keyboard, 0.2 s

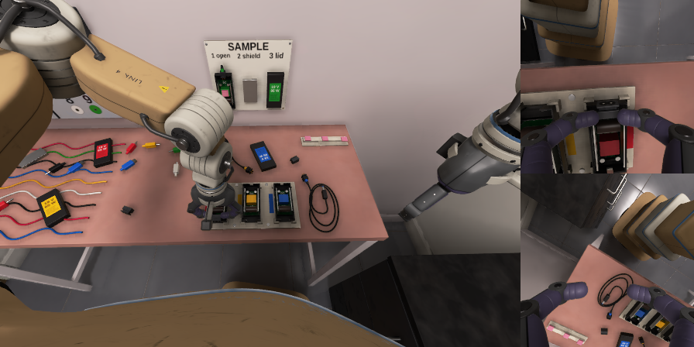R 272 320 162, 0 100 0, -86 0 -51, 42, tips 0 -30 131, 0 29 131. L -112 499 221, -10 99 -3, -100 -10 -2, 19, tips 0 19 130, 0 -17 130. Base. Head 9 54. Camera 526, 0 81 59, 100 0 0

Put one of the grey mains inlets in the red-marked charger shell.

L> f1 x15
